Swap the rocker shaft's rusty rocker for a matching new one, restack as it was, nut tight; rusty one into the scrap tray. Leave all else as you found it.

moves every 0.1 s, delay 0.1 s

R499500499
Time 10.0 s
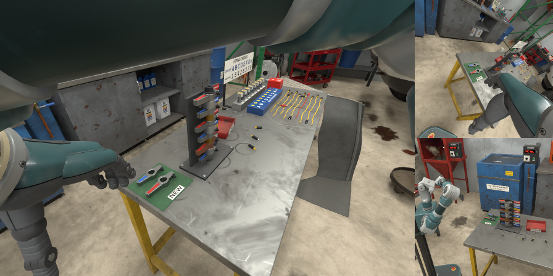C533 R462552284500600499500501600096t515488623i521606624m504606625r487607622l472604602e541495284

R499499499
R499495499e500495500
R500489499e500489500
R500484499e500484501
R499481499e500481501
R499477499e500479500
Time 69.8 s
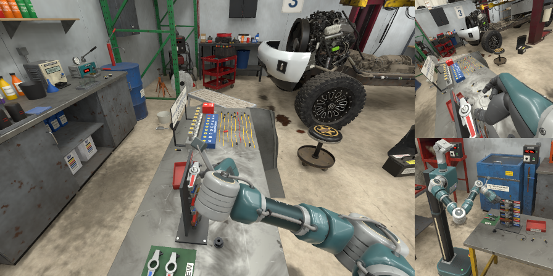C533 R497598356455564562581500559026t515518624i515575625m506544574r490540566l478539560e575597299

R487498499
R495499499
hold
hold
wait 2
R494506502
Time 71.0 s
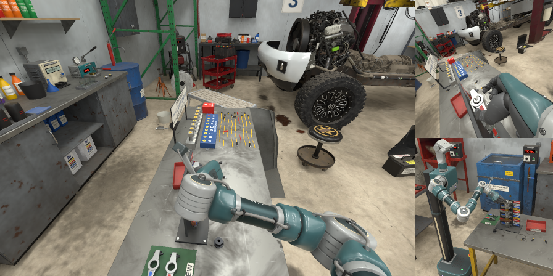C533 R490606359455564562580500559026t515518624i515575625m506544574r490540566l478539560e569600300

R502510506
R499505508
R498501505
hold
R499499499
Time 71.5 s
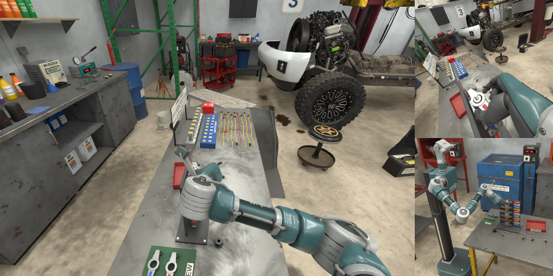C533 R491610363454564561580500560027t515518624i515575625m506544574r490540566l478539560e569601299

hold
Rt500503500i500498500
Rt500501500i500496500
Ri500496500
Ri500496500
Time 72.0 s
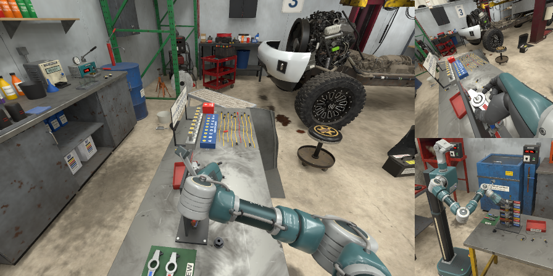C533 R491610363454564561580500560024t515518624i515571625m506544574r490540566l478539560e569601299

Ri500496500
Ri500496500
Ri500496500
Ri500496500
Ri500496500
Rt500502500i500499500
Rt501515498i501488497m500500499r500500499l501500499
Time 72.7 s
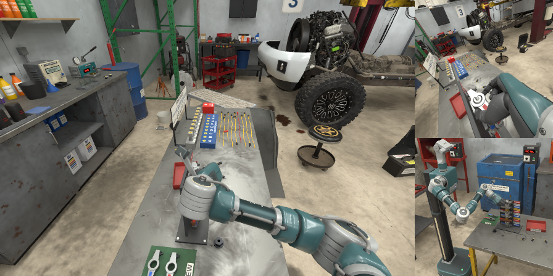C533 R491610363454564561580500560022t515518624i515566626m506544574r490540566l478539560e569601299

Rt503527493i504477491m500500497r500500497l501500497
Rt504535489i506469486
Rm500500497r500500497l501500497
Rt504534489i506468486m500500497r500500497l501500497
Rm500500497
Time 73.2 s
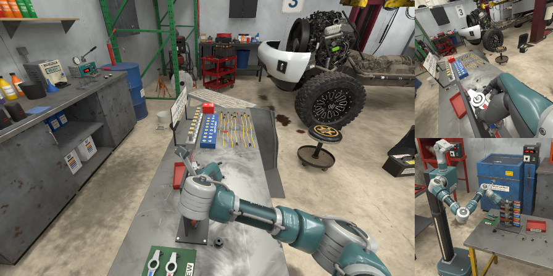C533 R491610363454564561580500560018t515521624i515565625m506544570r490540562l479539556e569601299

Rm500500497r500500497l500500498
R499499499500501500500m500500497r500500497l500500498
R499498499500502500500
R499497498500503500500t504534488m500500497r500501498l500501498
R498495498500504500500
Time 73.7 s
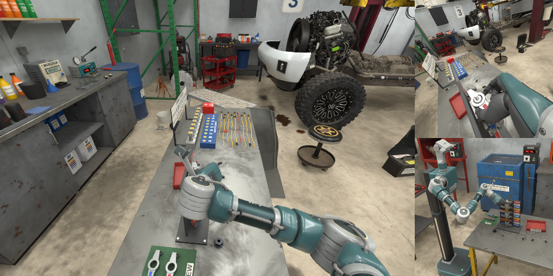C533 R491609362456565562582500558018t514521624i515565625m507544565r490540558l479539553e568601300

R498492498500504500500
R499482499m500501498r499501499l500501499
R500473498500501500500e498487508
R506466496e503483507
R513468493t505533489i506467485r500501499l500501500e510485503
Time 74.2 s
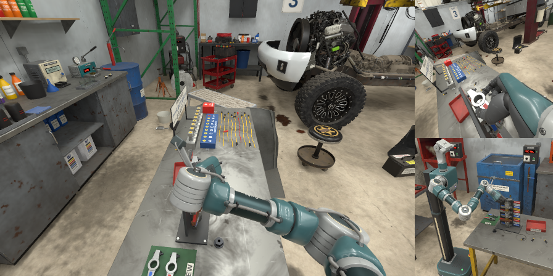C533 R492599362458565564584500555018t514522624i515565625m507545563r490541557l478541551e566597303

R526482487e525495493
R535500483500499500500e537503483
R537519482500498500500e544510473
R532534483500496500500e544513466
R524545486500495500500e538514464
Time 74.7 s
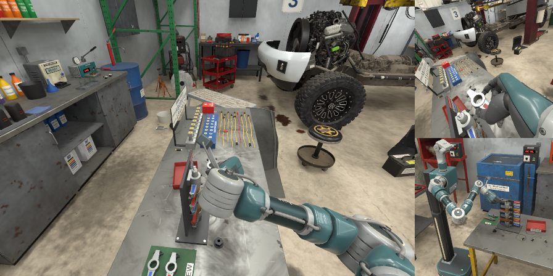C533 R510605354456565562581500558018t513522624i516565626m507545563r490542556l478542551e584598293

R517549488500495500500e532513465
R513551489500494500500e527511466
R513551490500494500500e524509467
R514551490500494500500t507533489r500501499e521507469
R514551490500494500500e518505471
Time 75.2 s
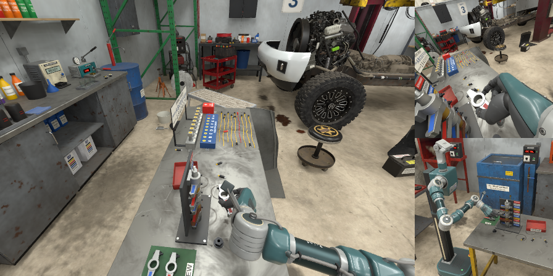C533 R517633349449564557575500567018t514522624i516565626m507545563r490542556l478542551e598604275

R513551489500494500500e515504474
R513551489500494500500e512503477
R513551490500494499500e509504479
R513550491500495499500e505506482
R510549492500496500500e500509486
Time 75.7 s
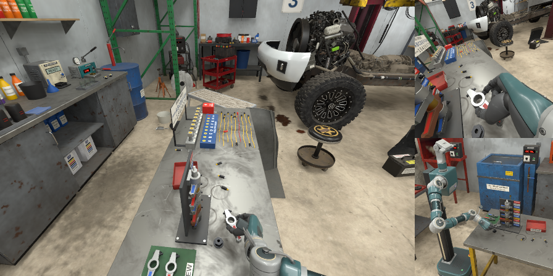C533 R524661344444565551567500574018t514522624i516565626m507545563r490543556l478542551e603608263

R506545495e495515487
R502533497500499500500e492518488
R500521498
R500509499
hold
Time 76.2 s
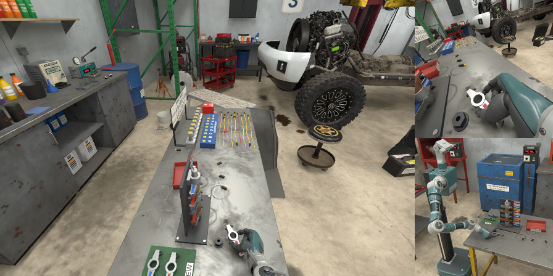C533 R525674343442564551566500575018t515522624i516565626m507545563r490543556l478542551e600614258

hold
R499500499t503518496i502482494
Rt499500500i500499500
Rt500499500i500501500
Rt499499500i500501500
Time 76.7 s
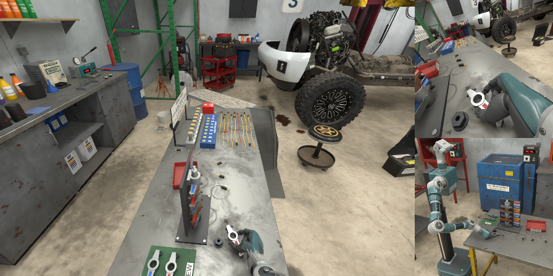C533 R525675343443564551566500575022t515520624i516568626m507545563r490543556l478542551e600614259

Rt500499500i500501500
Rt500498500i500502500
Rt500495500i500508500m500499504r500499504l501498502
Rt500497500i499507500m500498507r500499503l501498503
Rt500501500m500499508r500498507l501498506
Rm500500506r500499504
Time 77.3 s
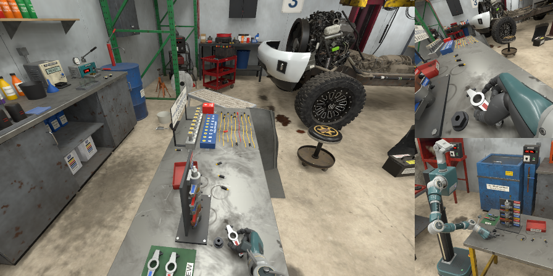C533 R525675343443564551566500575028t515516624i516575626m507543569r490541560l479540554e600614259

R499495499m500500505l500499503
R499488500r500500502l500500502
R499477501500499500500r500500502l500500502
R497465502500498500500r500500502
R493457505500495500500r500500502e512479509
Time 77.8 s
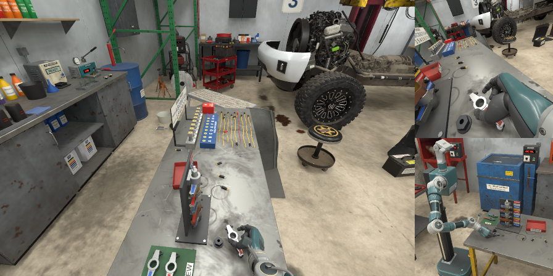C533 R525666344442564550565500576026t515518624i515575626m507543574r490541564l479539559e603611259

R488454510500490500500e511475514
R485453514500487500500e510473516
R483454516500486500500e508473517
R482454516500485500500e506473518
R483454516501485500500e504471519
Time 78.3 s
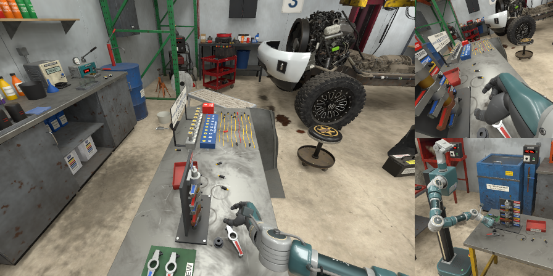C533 R516639351431564534544500590026t515518624i515575626m507543574r490541566l479539559e607597268

R483454516501485500500
R482454516500485500500
R482454516500485500500
R482454517500486500500
R479458515500487500500
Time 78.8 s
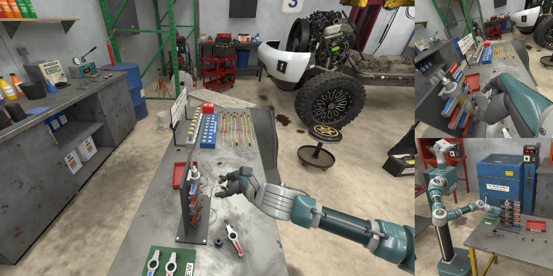C533 R508617359425564516521500598026t515518624i515575626m507543574r490541566l479539559e606581279

R474467512500489500500e487474524
R472479508500493500500
R477490505500497500500
R485498501
R493500499500500500500
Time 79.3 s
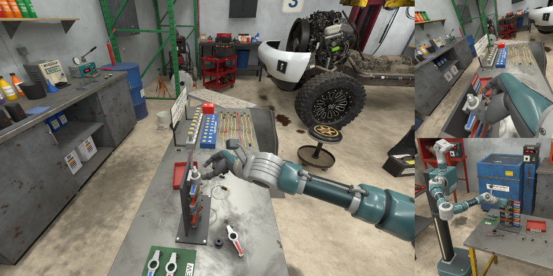C533 R497607363424564507510500600026t515518624i515575626m507543574r490541566l479539559e600575289

R498500498
hold
hold
hold
R494504500t500496500i500504500
R490509500
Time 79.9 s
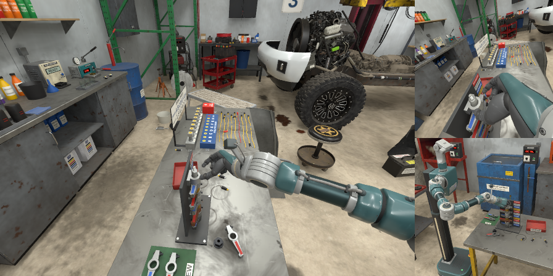C533 R496607363424564508510500600026t515518624i515576626m507543574r490541566l479539559e599576289

R485514500
R483516500
R484514500
R488510500
R494505499
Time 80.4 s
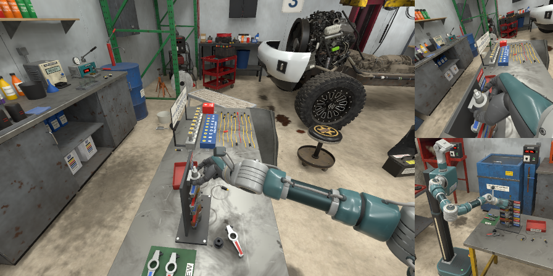C533 R489615364424564507509500600032t515515624i515579626m507543574r490541566l479539559e594582292

hold
R499500499
hold
Rt500504500i500497500
Rt500506500i500495500
Ri500494500
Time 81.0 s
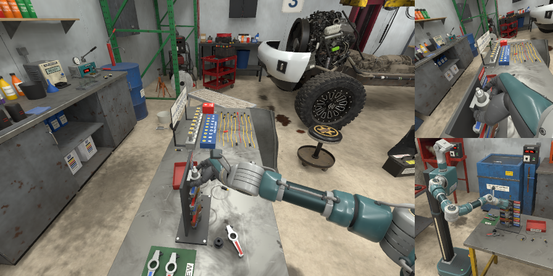C533 R488616364424564507510500600027t515518624i515577626m507543574r490541566l479539559e594582293

Rt500505500i500493500
Rt500504500i500493500
Rt500504500i500493500
Ri500495499
Rt500510498i501489497m500500498r500500498l500500499
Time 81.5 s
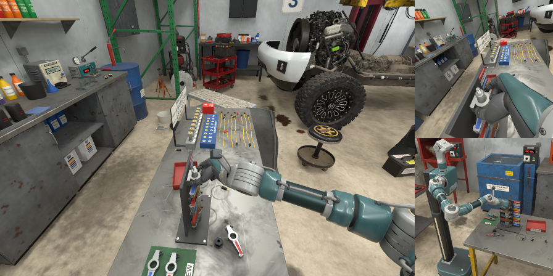C533 R488616364424564507510500600021t515521625i515570626m507543574r490541566l479539559e594582293

Rt501517496i502482495m500500497r500500497l501500497
Rt502519495i503480494m500500497
Rt501515496i502484495m500500497r500500497l501501497
Rt501510498i501487497m500500497r500500497
R499498498m500500497l500500498
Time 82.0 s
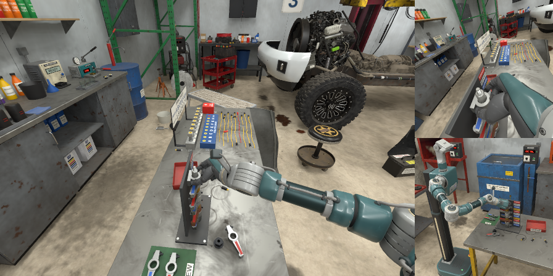C533 R488616364424564507510500600019t515522624i515570626m507543570r490541562l479540556e594582293

R499493498m500500497r500500497l500500498
R499485499i502487497m500500497l500500498e501489503
R499471499t501512498i502487497m500500497r500501497l500501498e502481504
R499461498t501511498i502488497m500500497l500501498e502476504
R503457498t501512497i502487496m500501498
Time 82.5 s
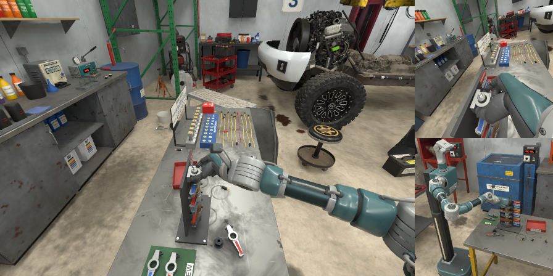C533 R488607364424564508510500600019t514522624i515569626m507544565r490541558l479540553e594575294

R509460499t501511498i502488497m500501498r499501499l500501499
R522475499t502514497i502486496
R533494499500501500500t502517496i502484496
R537516500500503500500t502519495i502482494r500501499
R533532501500506500500t502522494i503479493e517510480
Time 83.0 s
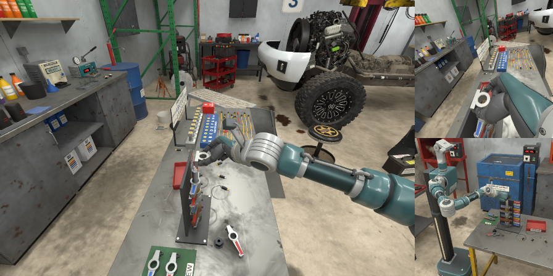C533 R501597364424564509512500599019t514522624i515568625m507545563r490542556l478541551e603570287

R522545501500508500500t503524493i504477492
R511551501500509500500t503526493i504476492
R506553501500509500500
R506553501500510500500t502522494i503479494m500501500
R506553501500510500500t501514497i502487497r500501499
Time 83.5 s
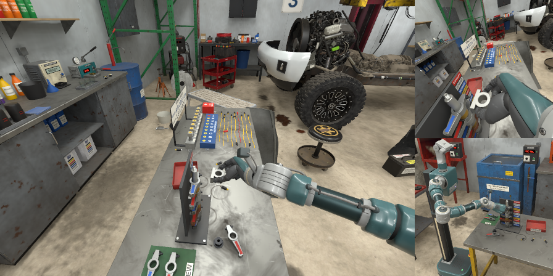C533 R509620366426564520526500597019t514522624i515568625m507545563r490543556l478541551e603585281

R506553501500510500500t502516496i503485496e490535492
R506553501500510500500t502519495i503482495e488534492
R505553501500510500500t502521494i503479493e486535491
R505553501501510499500t502524493i503477492e484536490
R506552501501509499500t503525493i504476492e482534489
